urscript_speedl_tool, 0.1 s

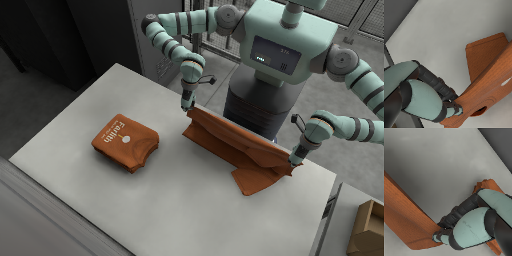R 12 848 635, 19 93 31, -48 37 -80, 0, tips 14 30 105, 18 42 106, 4 41 105. L 377 849 409, 19 93 31, 49 -36 79, 0, tips 13 -30 105, 18 -42 105, 3 -41 105. Base. Camera 1028, 2 85 53, 100 -2 0

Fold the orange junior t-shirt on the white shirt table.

speedl(in_tool([-0.001, 0.054, 0.029, 0.07, 0.00, 0.00]), a=5) # right
rq_move(255) # right
set_thumb([0.000, 0.000, 0.000]) # right
set_index([0.000, 0.000, 0.000]) # right
set_middle([0.000, 0.000, 0.000]) # right
speedl(in_tool([0.001, -0.054, 0.029, -0.11, -0.02, -0.01]), a=5) # left
rq_move(255) # left
set_thumb([0.000, 0.000, 0.000]) # left
set_index([0.000, 0.000, 0.000]) # left
set_middle([0.000, 0.000, 0.000]) # left
set_base([0.000, 0.000, 0.00])
